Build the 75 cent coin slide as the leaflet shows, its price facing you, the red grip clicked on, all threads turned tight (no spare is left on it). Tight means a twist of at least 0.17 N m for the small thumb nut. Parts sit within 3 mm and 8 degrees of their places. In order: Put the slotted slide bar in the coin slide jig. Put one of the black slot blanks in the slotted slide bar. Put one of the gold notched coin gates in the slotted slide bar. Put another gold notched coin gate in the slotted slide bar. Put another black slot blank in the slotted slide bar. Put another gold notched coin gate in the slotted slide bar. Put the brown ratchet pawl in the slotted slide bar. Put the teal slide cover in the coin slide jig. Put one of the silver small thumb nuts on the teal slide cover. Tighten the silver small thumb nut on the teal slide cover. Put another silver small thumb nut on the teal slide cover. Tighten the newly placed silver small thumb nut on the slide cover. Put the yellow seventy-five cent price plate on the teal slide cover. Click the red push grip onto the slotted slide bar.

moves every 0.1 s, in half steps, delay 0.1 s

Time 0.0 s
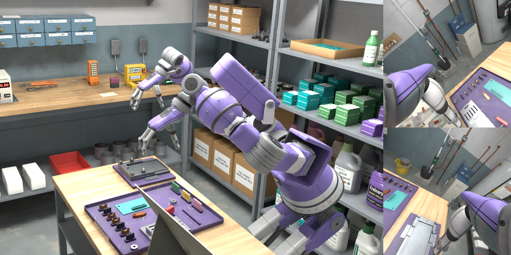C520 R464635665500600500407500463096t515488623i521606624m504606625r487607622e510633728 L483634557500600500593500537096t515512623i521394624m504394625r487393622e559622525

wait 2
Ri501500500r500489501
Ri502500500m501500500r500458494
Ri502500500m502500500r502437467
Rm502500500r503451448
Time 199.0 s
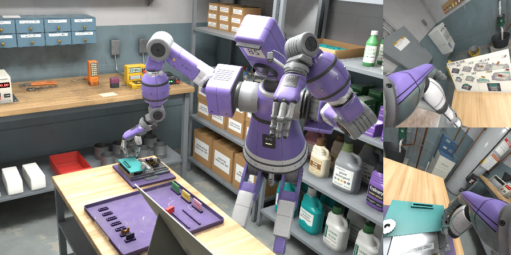C520 R445692671499600499400499506014t516530624i524558625m506559626r490543556e475573659 L564597515500600500539500592096t515512623i521394624m504394625r487393622e627601547

hold
Rt499509498i499496499m500493497
Rt500502500i500499500m500498500
Rt500499500i500501500m500501500
R505502502502494499500t500499500i500501500m500501500
R505502502500474500500t499498499i500502499m500502499
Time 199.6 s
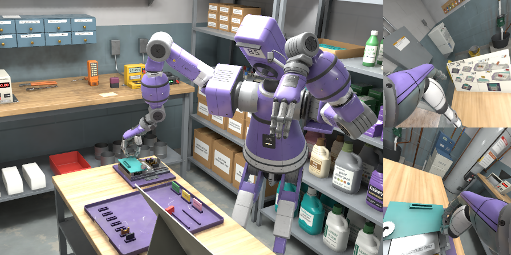C520 R445692671499600500400499505018t516528624i524561626m506561626r490543556e475573659 L564597515500600500539500592096t515512623i521394624m504394625r487393622e627601547

R503500501499450498500t499497500i500502500
R500500500499424498500t499494500i500508499m500509499r500499502e504498573
R502500499499408498500t499496501i500509500r500498506e514500604
R502502499500404500500t500499500i499506500m500506500r500497507e517506600
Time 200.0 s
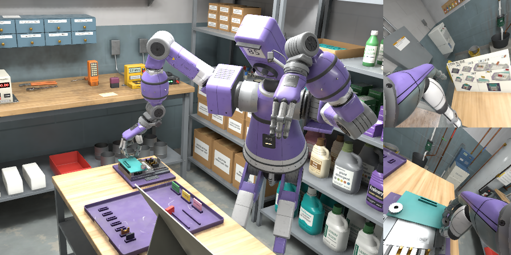C520 R445692671500600499406500466027t515524624i524566625m506567625r490542557e475573667 L564597515500600500539500592096t515512623i521394624m504394625r487393622e627601547

R501502502500404500500t500501500i499501500m500501500r500498506
R499500503500404500500r500499504
R500500500500396500500e476530490
R501500502502390499500
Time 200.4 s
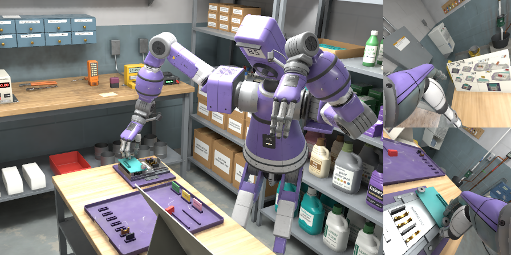C520 R445692671499600499451499413030t515524624i524569625m506570625r490540565e477575681 L565597515500600500539500592096t515512623i521394624m504394625r487393622e627601547

R501500502501386497500r500500501
R501502502501384497500
R500502500499384498500
R500500500500384500500e478536473
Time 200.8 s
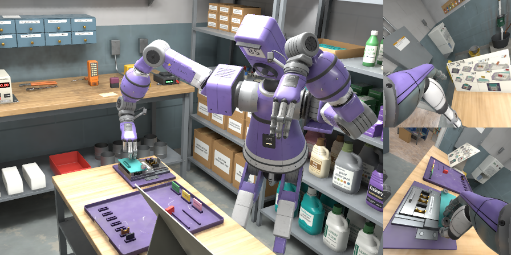C520 R445692671500600500540500408030t515524624i524569625m506570625r490540566e470585676 L564597515500600500539500592096t515512623i521394624m504394625r487393622e627601547

R499500498500386500500
R501500497500384500500
R499500498500386500500
R500500500502386499500e494502448
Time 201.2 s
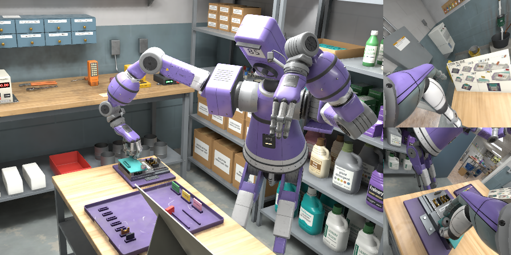C520 R445692671500600500595500468030t515524624i524569625m506570625r490540566e467590670 L564597515500600500539500592096t515512623i521394624m504394625r487393622e627601547

R499500498502384499500
R501500497500384500500
R501498497500386500500
R502498499501384502500t500503500i500497500m500496500e520462434
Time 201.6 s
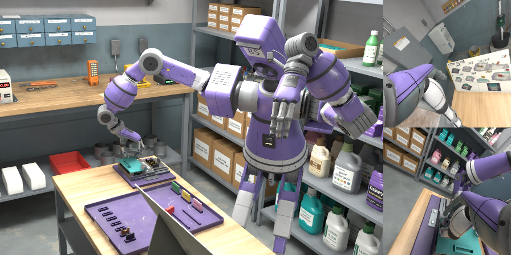C520 R445692671500600500592500539030t515524624i524569625m506570625r490540566e467588661 L564597515500600500539500592096t515512623i521394624m504394625r487393622e627601547

R502500499501384502500t500504500i500496500m500495500
R502500499500392500500t500504500i500496500m500495500e526462451
R502498499500410500500t500504500i500496500m500495500e520468487
R502498499500434500500t499504500i500496500m501495500e511476512
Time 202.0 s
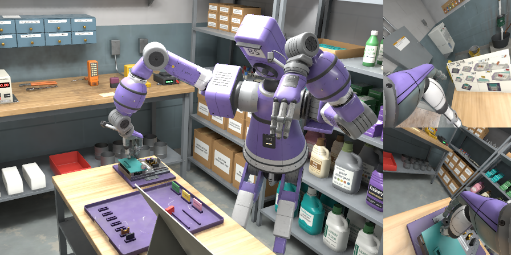C520 R445692671500600500537500593022t516528624i524565625m506564625r490540566e472580649 L565597515500600500539500592096t515512623i521394624m504394625r487393622e627601547

R500500500500466500500t499499500i500496500m501495500e503488519
R500500500500498500500i500496500m500497500
R500500500501530502500i500495500m500500499
R497500499501558502500i500497500
